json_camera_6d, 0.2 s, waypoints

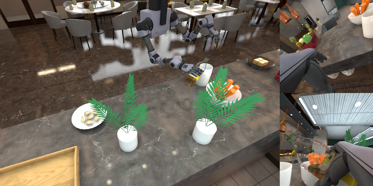R 487 -166 1221, 80 60 7, 12 -3 -99, 84, tips 17 -3 125, 26 103 125, 5 89 126, -15 93 122, -38 94 107. L 771 -559 1580, 2 75 66, -66 -49 57, 96, tips 15 12 123, 26 -105 124, 5 -106 125, -16 -106 122, -40 -102 103. Base. Camera 883, -2 -75 -66
{"right": {"position": [0.487, -0.166, 1.221], "rotation": [0.593, -0.800, 0.096, 0.117, -0.032, -0.993], "gripper": 0.084, "thumb": [0.017, -0.003, 0.125], "index": [0.026, 0.103, 0.125], "middle": [0.005, 0.089, 0.126], "ring": [-0.015, 0.093, 0.122], "little": [-0.038, 0.094, 0.107]}, "left": {"position": [0.771, -0.559, 1.580], "rotation": [-0.747, 0.455, -0.485, -0.664, -0.485, 0.569], "gripper": 0.096, "thumb": [0.015, 0.012, 0.123], "index": [0.026, -0.105, 0.124], "middle": [0.005, -0.106, 0.125], "ring": [-0.016, -0.106, 0.122], "little": [-0.040, -0.102, 0.103]}, "base": [0.000, 0.000, 0.000]}

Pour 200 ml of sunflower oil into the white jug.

{"right": {"position": [0.483, -0.170, 1.214], "rotation": [0.645, -0.729, 0.229, 0.197, -0.131, -0.972], "gripper": 0.070, "thumb": [0.017, 0.031, 0.126], "index": [0.027, 0.083, 0.129], "middle": [0.005, 0.079, 0.125], "ring": [-0.015, 0.090, 0.122], "little": [-0.043, 0.093, 0.107]}, "left": {"position": [0.771, -0.559, 1.579], "rotation": [-0.747, 0.454, -0.485, -0.664, -0.485, 0.569], "gripper": 0.096, "thumb": [0.015, 0.012, 0.123], "index": [0.026, -0.105, 0.124], "middle": [0.005, -0.106, 0.125], "ring": [-0.016, -0.106, 0.122], "little": [-0.040, -0.102, 0.103]}, "base": [0.000, 0.000, 0.000]}
